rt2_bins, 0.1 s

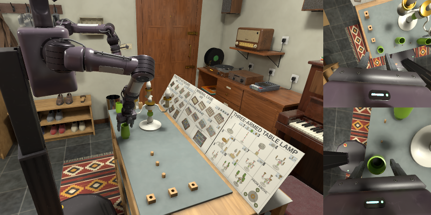R 384 -8 87, -1 34 -94, 100 3 0, 76. L 530 361 369, 17 -11 -98, -53 -85 0, 46. Base. Camera -22 -1033 714, 50 76 -41, 84 -55 1

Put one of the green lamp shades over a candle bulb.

0 128 128 128 128 128 128 172 128 128 128 128 128 128 149 128 128 128
